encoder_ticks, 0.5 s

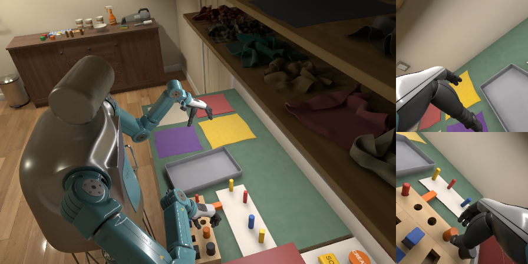R joints 55 43 -91 130 13 -84 86, 370 -123 109, 0 0 -100, 100 9 0, 35, tips 16 21 125, 21 72 125, 4 72 126. L joints 23 26 8 123 19 -106 18, 460 360 243, 0 -1 -100, -97 -26 0, 96, tips 15 12 123, 21 -106 124, 4 -106 125. Torso joints 368. Base. Camera 265 -756 1033, 13 79 -60, 98 -20 -6
2679,2535,1012,3524,2197,1097,3027,35,16,21,125,21,72,125,4,72,126,2306,2338,2134,3450,2259,843,2254,96,15,12,123,21,-106,124,4,-106,125,368,0,0,2048

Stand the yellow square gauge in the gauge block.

2696,2526,1055,3456,2243,1109,3024,38,16,21,125,21,74,125,4,73,126,2306,2338,2134,3450,2259,843,2254,96,15,12,123,21,-106,124,4,-106,125,368,0,0,2048
